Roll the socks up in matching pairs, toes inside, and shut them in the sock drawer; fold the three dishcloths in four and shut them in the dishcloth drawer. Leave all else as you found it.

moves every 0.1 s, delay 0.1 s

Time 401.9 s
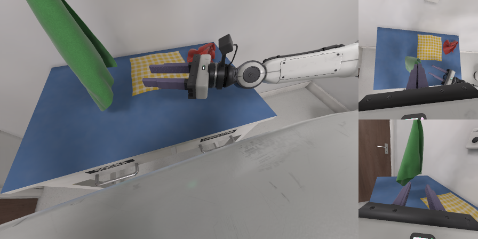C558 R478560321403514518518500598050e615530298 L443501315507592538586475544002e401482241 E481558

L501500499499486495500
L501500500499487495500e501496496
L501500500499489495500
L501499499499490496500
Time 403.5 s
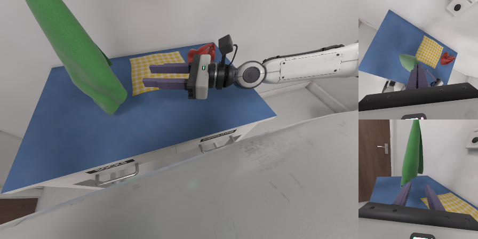C558 R478560321403514518518500598050e615531298 L443501315507592539561465571002e401481239 E481558

hold
hold
hold
hold
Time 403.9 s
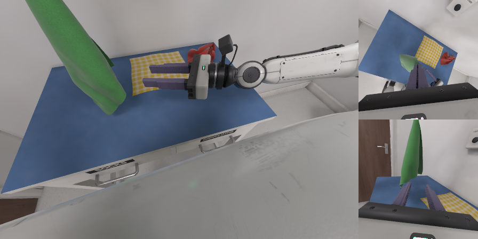C558 R478560321403514518518500598050e615531298 L443501315507592539561465571002e401481239 E481558

hold
hold
hold
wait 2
R496497502500497500497
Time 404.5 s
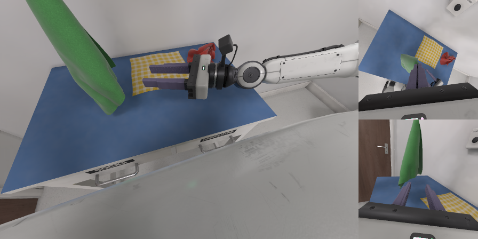C558 R478560321403514518518500598050e615531298 L443501315507592539561465571002e401481239 E481558

R491495505500494499495
R491495508500493498500
R492494509500493498500
R491492510500492498500
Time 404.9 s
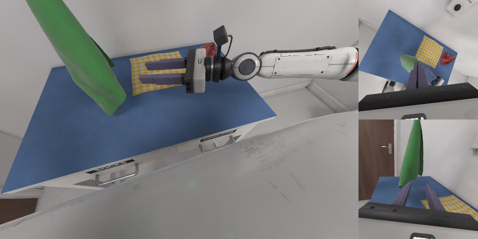C558 R475558322402516511511500599050e614540299 L443501315507592539561465571002e401481239 E481558

R488490510500491498497
R486490510500490498494
R485491510500491499500
R484492509500492499497
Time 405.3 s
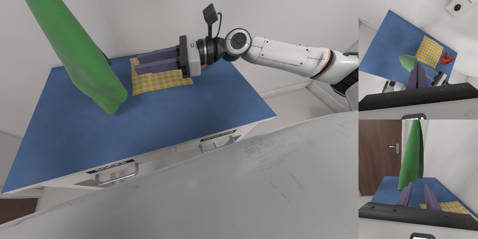C558 R470555327402519497496500600039e606547304 L443501315507592539561465571002e401481239 E481558

R485494506500494499500
R484497503500497499500
R483501500
R482503498
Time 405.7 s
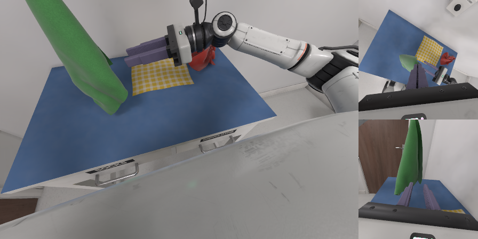C558 R463552330403521487487500599036e597549310 L443501315507592539561465571002e401481239 E481558

R481504498
R483504498
R486503497
R489502497
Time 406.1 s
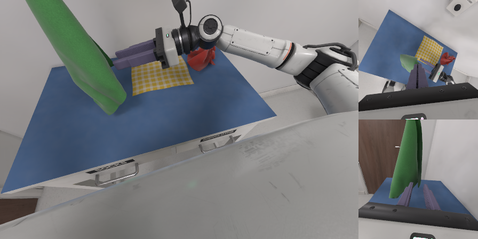C558 R455554329403521487487500599036e591549313 L443501315507592539561465571002e401481239 E481558

R490503498
R491502499
R492501499
R494502499
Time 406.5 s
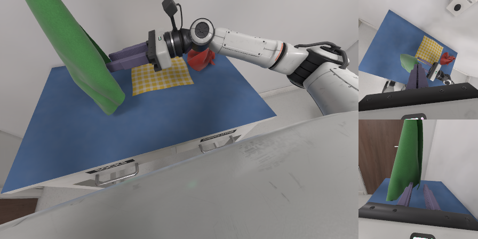C558 R450555327403521487487500599036e587549314 L443501315507592539561465571002e401481239 E481558

R495502499
R496501499
hold
hold
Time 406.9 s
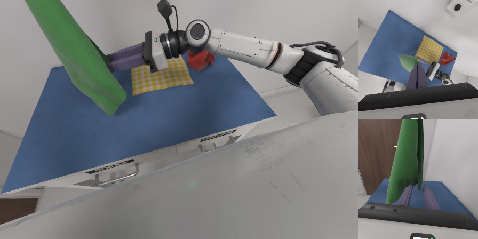C558 R447555327403521487487500599036e585549315 L443501315507592539561465571002e401481239 E481558

hold
hold
hold
hold
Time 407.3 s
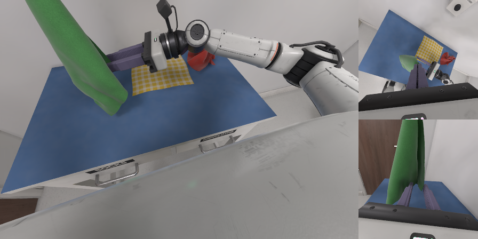C558 R447555327403521487487500599036e585549315 L443501315507592539561465571002e401481239 E481558

hold
hold
hold
hold
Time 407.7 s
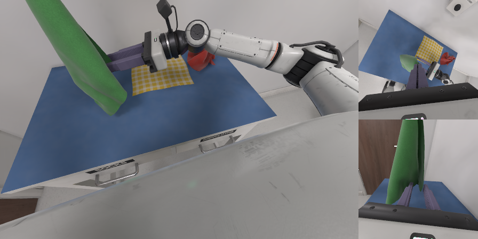C558 R447555327403521487487500599036e585549315 L443501315507592539561465571002e401481239 E481558

hold
hold
hold
hold
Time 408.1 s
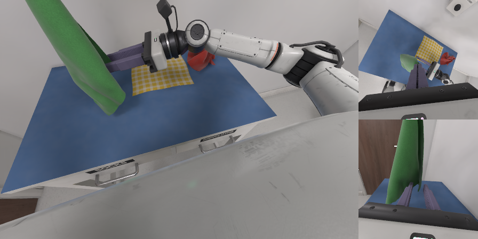C558 R447555327403521487487500599036e585549315 L443501315507592539561465571002e401481239 E481558

hold
R500500501500500500496
hold
R499500501500500500496
R499500502
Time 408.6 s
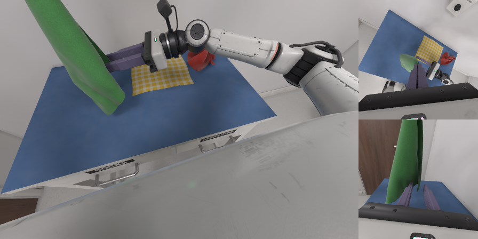C558 R447555327403521487487500599036e585549315 L443501315507592539561465571002e401481239 E481558

R499500502500500500496
R500500501500500500496
R500500500500500500496
R500500500500500500496
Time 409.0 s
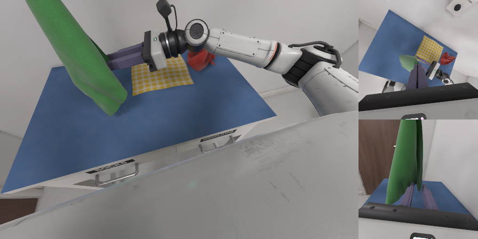C558 R447555328403521487487500599028e584549315 L443501315507592539561465571002e401481239 E481558

R500500500500500500496
R500500500500500500496
R500500500500500500496
R500500500500500500496
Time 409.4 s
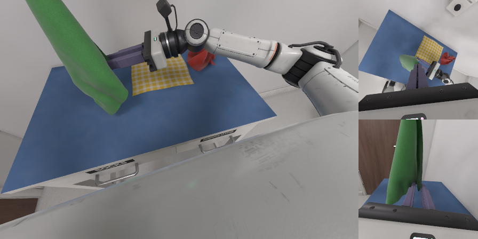C558 R447555328403521487487500599020e584549315 L443501315507592539561465571002e401481239 E481558

R500500500500500500496
R500500500500500500496
R500500500500500500496
R500500500500500500497
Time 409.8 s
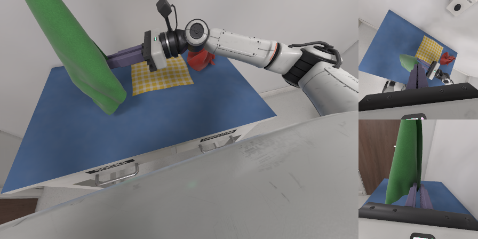C558 R447555328403521487487500599012e584549315 L443501315507592539561465571002e401481239 E481558

R500500500500500500497
hold
R500500500500500500497
hold
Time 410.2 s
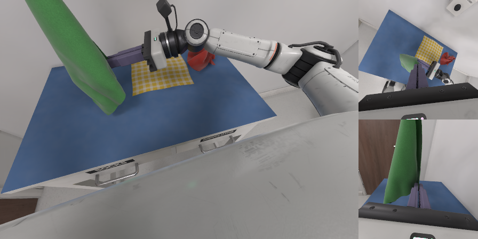C558 R447555328403521487487500599004e584549315 L443501315507592539561465571002e401481239 E481558

hold
hold
hold
R500500500500500500505
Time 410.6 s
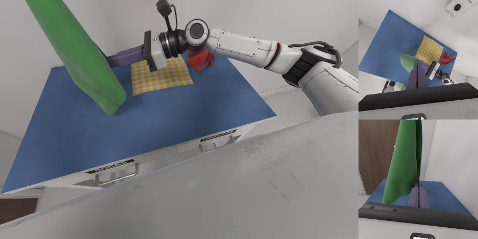C558 R447555328403521487487500599002e584549315 L443501315507592539561465571002e401481239 E481558

hold
hold
hold
hold
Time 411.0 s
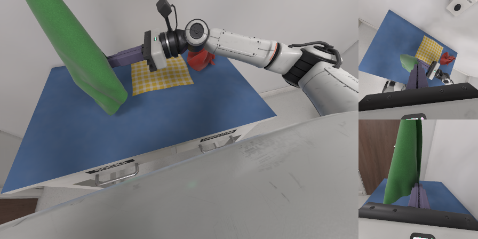C558 R447555328403521487487500599002e584549315 L443501315507592539561465571002e401481239 E481558

hold
hold
hold
R500499500501500499500 L497501498500501501500
R500498499501500497500 L493501497500502502500
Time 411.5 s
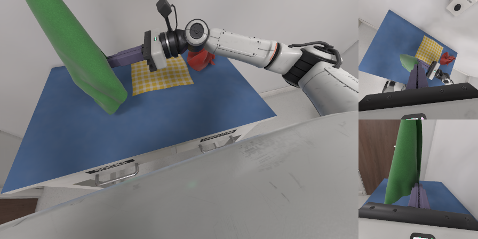C558 R447555328403521487487500599002e584549315 L443501315507592539561465571002e401481239 E481558

R500498498501500496500 L490502496499503503500
R500498498501500496500 L489502495499504504500
R500498498502500496500 L488502495500505505500
R500497497502499495500e498482503 L487502494500505505500
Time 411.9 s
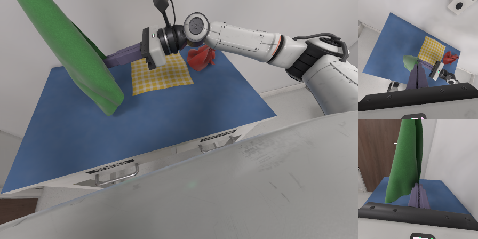C558 R447554327404526488487499599002e584545316 L440502313505593538566469568002e399482238 E481558

R501496498502499494500 L486503494499505505500
R501496498502500494500 L485503494499505505500
R500497497502500494500 L485504494499505505500
R500496497501500494500 L485504494500506506500e494501492
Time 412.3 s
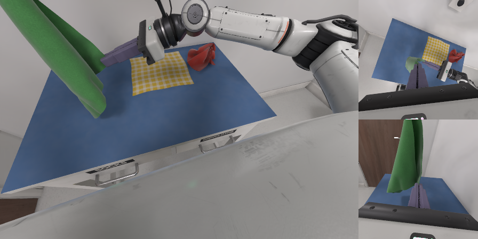C558 R447553326407534488487497599002e583537317 L433503310501593537574475562002e397483236 E481558

R500496498501500494500 L486504494500506506500
R500495497502500494500 L485504493499506506500
R499495496503500494500 L484505494499507506500
R499494496502500493500 L483506494499507506500
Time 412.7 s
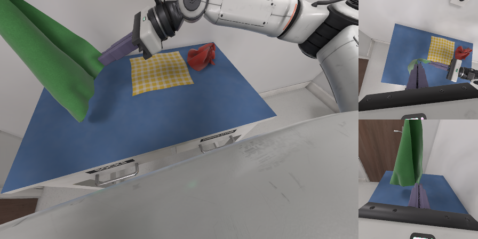C558 R447551325410543489486496599002e581529318 L427505308496593536581482555002e393485233 E481558

R498493496502500493500 L483506493499507507500e493501487
R498493496503500493500 L483506493500507507500e493498483
R498493495503500493500 L483506492500508507500e492502486
R498493496502500492500 L482507493499508507500
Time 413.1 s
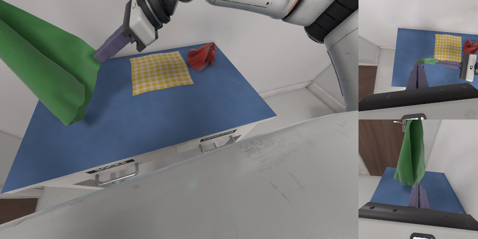C558 R446548323415552491485494599002e578521318 L419507305490593537588491546002e390486228 E481558

R498493496502500492500 L483508494499507507500
R498492495502500493500 L484507494499507507500
R498492495503500493500 L484507493499507507500
R497491495503499493500 L484508494499507507500
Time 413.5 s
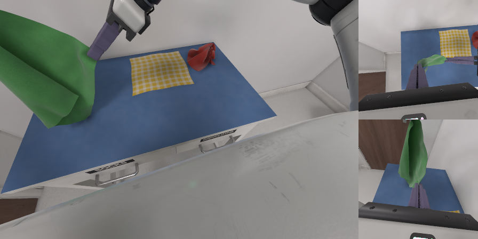C558 R446545321421561493485492599002e572513317 L412510302485592537593500536002e386489224 E481558

R496491495502500493500 L484508494500508507500
R497491494502500493500 L484508494500508507500
R497491494503500492500 L485508494499507507500
R496491495503500492500e483480493 L486508494499507507500e494506489
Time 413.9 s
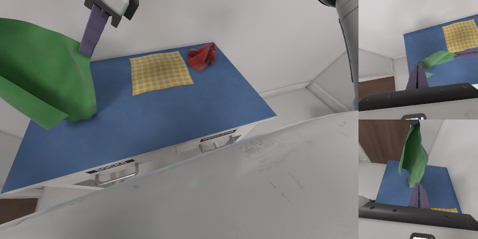C558 R444541319429571495483490598002e566506315 L404514299479590539596512524002e382493220 E481558

R495491495502500493500e483482492 L486509494499507506500
R496491494502500493500 L486508495499507506500
R496492495503500494500 L487508496499507506500
R496492495502500494500 L488508495500506506500
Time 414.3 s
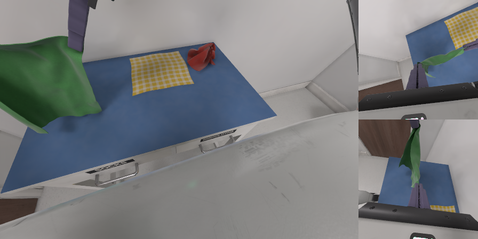C558 R443537316438578498482489598002e558498312 L398518296475588540597522513002e379496215 E481558

R496492495502500494500 L489508495500506506500
R495492494502499494500 L490507496499506506500
R495492495502500494500 L490507497499506505500
R495492495502500495500 L490508497500506505500
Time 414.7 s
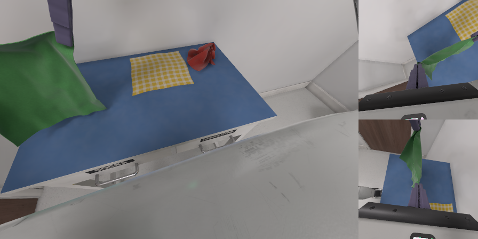C558 R441533314445583500481487597002e550493309 L393521295471586542595530504002e377500211 E481558

R495492495502500495500 L490508496500506505500
R495493495502500495500 L491507496499505505500
R495493495502500495500 L492507497499505505500
R496494496502500496500 L493506498500504504500
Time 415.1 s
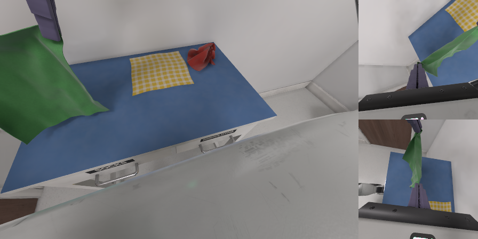C558 R438529311453588502479486597002e543489305 L389525293468584544592538495002e374504208 E481558

R497495497501500497500 L495504498500503503500
R498496498501500498500 L496503499500503502500
R499498499
hold
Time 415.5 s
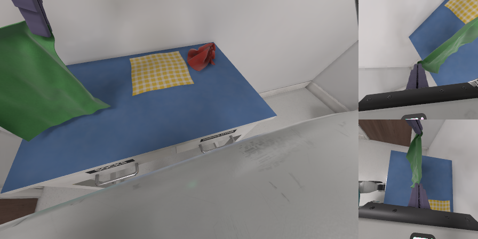C558 R437527310457590504479485597002e538487301 L386527292466582546590543489002e373507205 E481558

L500500500
hold
hold
E507499
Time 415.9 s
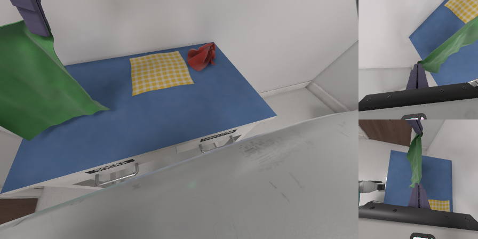C558 R437527310457590504479485597002e538487301 L386527292466582546590543489002e373507205 E481558

E530497
E562493
E590490
L500500499500500501500 E603488
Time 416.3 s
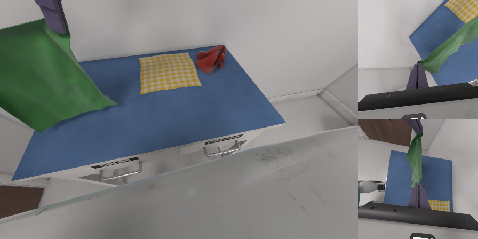C557 R443527314458590507485485598002e543487298 L391527300470582549589543483002e372508214 E485558

E596489
L500500500 E568492
hold
hold
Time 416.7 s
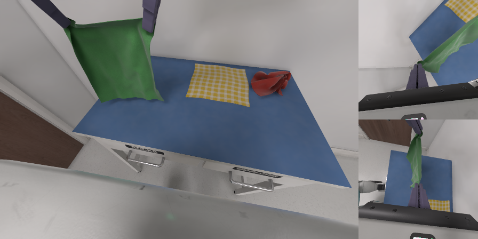C554 R487528330465590525530485594002e569488273 L433528340493582557572544446002e379509272 E511555

hold
hold
hold
hold
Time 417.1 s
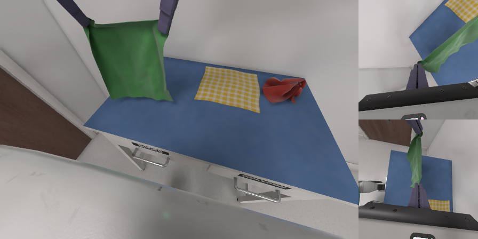C554 R492529331467590527534485593002e572489269 L439529344496582557569544442002e381509278 E514554

hold
hold
R500500500499500500500
hold
R499501496 L499501497
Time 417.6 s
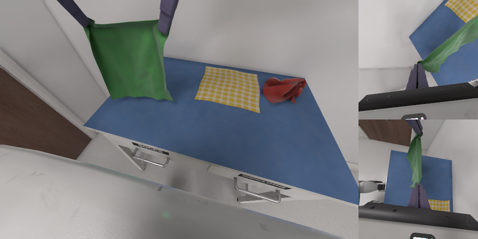C554 R492529331467591526535486593002e571489269 L439529344496582557569544442002e381509278 E514554

R499503492 L497503492
R499504489 L496504489
R498505487 L495505488
R499505489 L496506489499500500500
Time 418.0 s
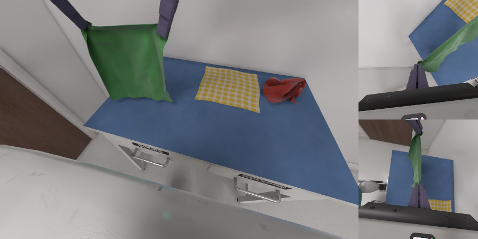C554 R491530329467591526535486593002e573488269 L438529341496582558569544442002e380510276 E514554

R499506492 L497506492
R500507497 L498506497
R501507502 L500507502
R502507506e500500501 L502508506
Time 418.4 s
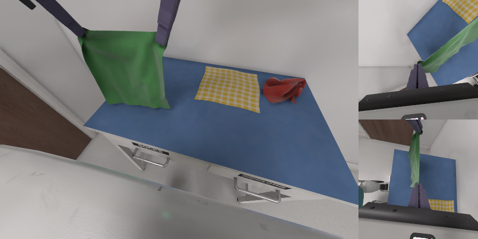C554 R491533325467591526535486593002e576488268 L437532337497582557569543442002e378513274 E514554

R502508508 L502508509
R502508509 L502509510
R503509511 L503509511
R503510512501500500500 L503509512e501499501
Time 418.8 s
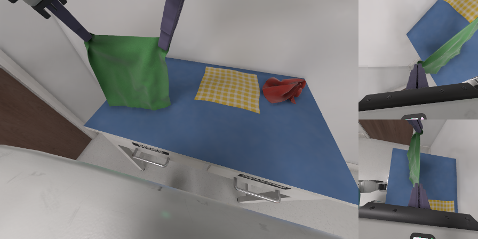C554 R492536328467591526534486593002e575490269 L438536341496582557569543442002e378514275 E514554

R503510511 L503510511501501501500
R503511511502501501500 L503511511501502502500
R503511512503502502500 L503512512501502503500
R504512513502502502500 L503512513501503503500
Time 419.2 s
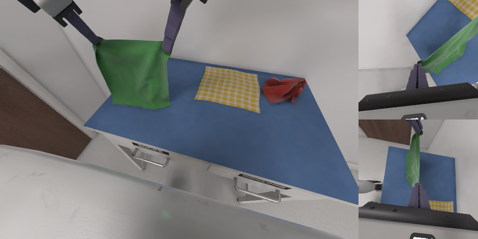C554 R493541333466590528535485592002e576493271 L439541346496582557568544441002e379513277 E514554

R504512514502502502500 L503512514501503503500
R503512514503502502500 L503513514501503504500
R503513514503502502500 L504512514502503503500
R504513513 L503512513502502502500
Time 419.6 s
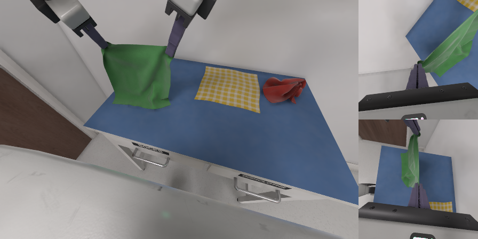C554 R494546339464588532539483591002e578496272 L440546352494581558563548439002e381514280 E514554

R504512513501501500500 L502513513501501502500
R503512514501501500500 L503512513
R503512514 L503512513
R504513514e498507504 L503513514
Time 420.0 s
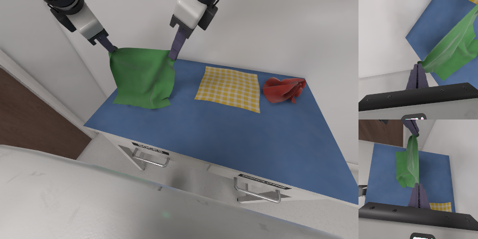C554 R496552345464587534540482590002e578500275 L442552358493580560560551439002e383515282 E514554

R504513514e498507504 L504514515
R504514514e497509505 L504514515
R504514515e497510504 L503514514
R503513514 L503513514
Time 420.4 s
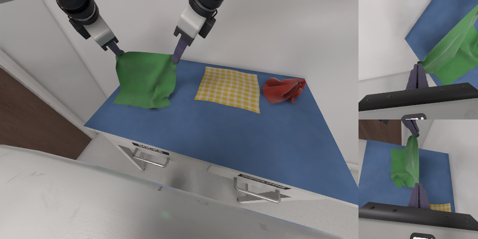C554 R497557351464587534540482590002e577504277 L443557364493580560560551439002e385516286 E514554

R503512513 L503512513
R504512512 L503511512
R503510511 L503510511
R502508509 L502509509
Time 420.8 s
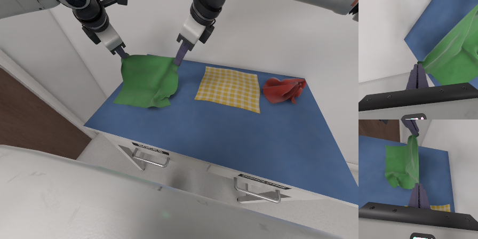C554 R499564357464587534540482590002e574509279 L445564371493580560560551439002e387517289 E514554

R502506507 L501507507
R501504504
L500501501
hold
